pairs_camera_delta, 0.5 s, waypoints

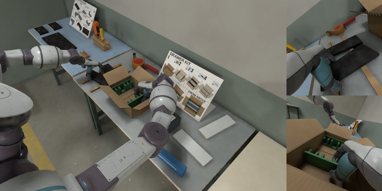R -22 15 1341, -27 72 63, -62 -64 46, 38, tips 21 29 153, 30 88 154, 6 87 154. L -369 -159 1536, 4 71 71, -67 54 -51, 88, tips 22 -4 153, 30 -113 155, 5 -112 154. Base. Camera 1009, 0 -70 -71

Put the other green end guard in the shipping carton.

R: position x=+0 y=-14 z=-13 grip=+9 thumb thumb_x=+0 thumb_y=-5 thumb_z=+0 index index_x=+0 index_y=+4 index_z=+0 middle middle_x=+0 middle_y=+4 middle_z=+0 | L: position x=-1 y=+3 z=+2 rotation rx=-0.7 ry=-0.3 rz=+0.3 grip=+1 thumb thumb_x=+0 thumb_y=+1 thumb_z=+1 index index_x=+0 index_y=+0 index_z=+0 middle middle_x=+1 middle_y=+1 middle_z=+1 | base forward=+0 left=+0 turn_left=+0.0
